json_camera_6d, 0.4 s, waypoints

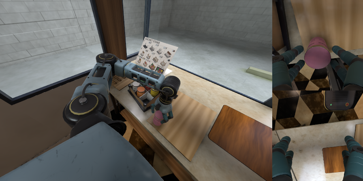R 426 291 31, 0 71 71, -57 -58 58, 112, tips 19 -66 131, 19 66 131, -19 66 131, -19 -66 131. L 136 139 519, 0 71 71, 54 60 -59, 60, tips 19 38 130, 19 -38 131, -19 -38 131, -19 38 131. Base. Head 55 45. Camera 561, 0 -71 -71
{"right": {"position": [0.426, 0.291, 0.031], "rotation": [-0.819, 0.405, -0.405, -0.573, -0.580, 0.578], "gripper": 0.112, "thumb": [0.019, -0.066, 0.131], "index": [0.019, 0.066, 0.131], "middle": [-0.019, 0.066, 0.131], "ring": [-0.019, -0.066, 0.131]}, "left": {"position": [0.136, 0.139, 0.519], "rotation": [0.843, -0.381, 0.380, 0.538, 0.598, -0.594], "gripper": 0.060, "thumb": [0.019, 0.038, 0.130], "index": [0.019, -0.038, 0.131], "middle": [-0.019, -0.038, 0.131], "ring": [-0.019, 0.038, 0.131]}, "base": [0.000, 0.000, 0.000], "head": [0.961, 0.786]}

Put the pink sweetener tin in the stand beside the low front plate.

{"right": {"position": [0.426, 0.291, 0.030], "rotation": [-0.819, 0.406, -0.405, -0.573, -0.581, 0.578], "gripper": 0.112, "thumb": [0.019, -0.066, 0.131], "index": [0.019, 0.066, 0.131], "middle": [-0.019, 0.066, 0.131], "ring": [-0.019, -0.066, 0.131]}, "left": {"position": [0.135, 0.139, 0.521], "rotation": [0.843, -0.382, 0.378, 0.538, 0.599, -0.593], "gripper": 0.060, "thumb": [0.019, 0.039, 0.130], "index": [0.019, -0.038, 0.131], "middle": [-0.019, -0.038, 0.131], "ring": [-0.019, 0.039, 0.131]}, "base": [0.000, 0.000, 0.000], "head": [0.960, 0.786]}
